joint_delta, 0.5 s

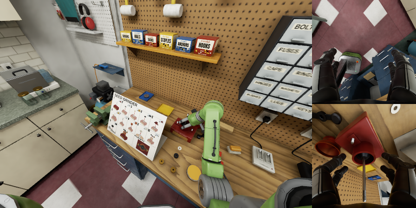R joints 12 -18 73 74 63 -132 -67, 548 -231 132, 43 16 -89, -35 94 0, 85, tips 18 -51 147, 18 50 147, -18 51 146, -18 -51 147. L joints 78 7 82 26 114 155 -136, 180 669 137, 0 0 -100, 99 15 0, 126, tips 18 74 147, 18 -74 147, -18 -74 147, -18 74 147. Torso joints 717. Base. Head -2 42. Camera 116 -2 692, 75 -3 -66, -4 -100 0

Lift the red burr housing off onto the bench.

R489518454500463548471501t500500500i500500500m500500500r500500500 L500500498501501499501500 B500500500
